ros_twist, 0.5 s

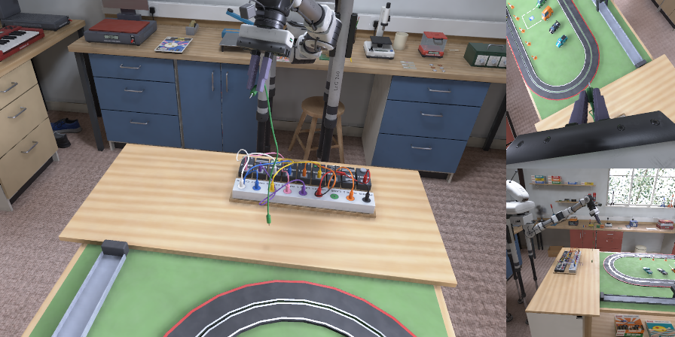R 951 -84 527, 47 -13 -87, -27 -96 0, 12. Base. Camera 1761 23 890, -80 -11 -58, -15 99 2

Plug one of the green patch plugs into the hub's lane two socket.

twist: {linear: {x: 0.000, y: 0.000, z: 0.000}, angular: {x: 0.00, y: 0.00, z: 0.00}}
gripper: {position: 0.000}
cmd_vel: {linear: {x: 0.000, y: 0.000}, angular: {z: 0.000}}
